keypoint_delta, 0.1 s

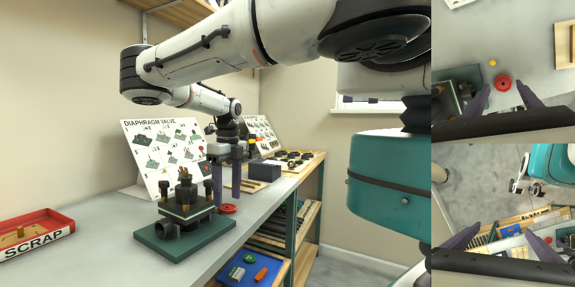R 436 -37 716, 0 100 0, -86 0 -51, 128. L 34 252 662, 0 100 0, 66 0 75, 74. Base. Camera 1113, 0 13 99, 100 0 0

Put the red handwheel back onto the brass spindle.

R500500500 L500509499500500502500500502 B500500500
